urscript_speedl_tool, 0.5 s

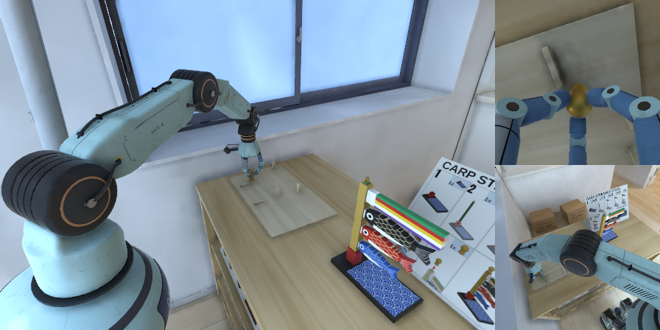R -25 551 966, 0 100 0, 41 0 91, 21, tips 0 -17 146, 17 9 145, -17 10 146. Base. Camera 606, -3 47 88, 100 7 0

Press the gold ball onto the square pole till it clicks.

speedl(in_tool([0.000, 0.000, -0.025, 0.00, 0.00, 0.00]), a=5)
rq_move(244)
set_thumb([0.000, 0.000, 0.000])
set_index([0.000, 0.000, 0.000])
set_middle([0.000, 0.000, 0.000])
set_base([0.000, 0.000, 0.000])
